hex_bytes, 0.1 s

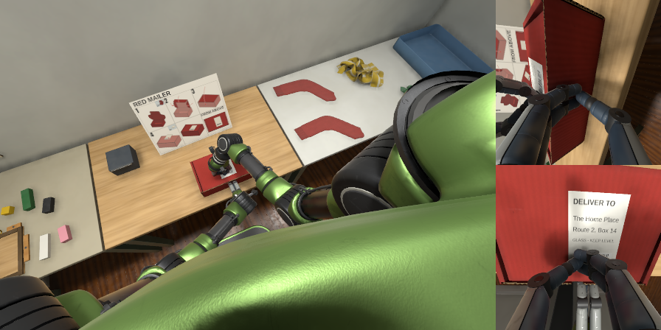R -118 926 351, 4 100 3, 84 -5 53, 0, tips 0 -2 144, 12 2 145, -12 3 146. L -71 977 299, -33 59 74, 23 81 -54, 0, tips 0 5 145, 12 -4 146, -12 -3 146. Base. Camera 1025, 0 92 39, 100 0 0

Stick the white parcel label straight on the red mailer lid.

8D088B7D7800800800FFF8007ED80980080C7FF80081580A800800800800800800FFF800800800800800800800800800800800800
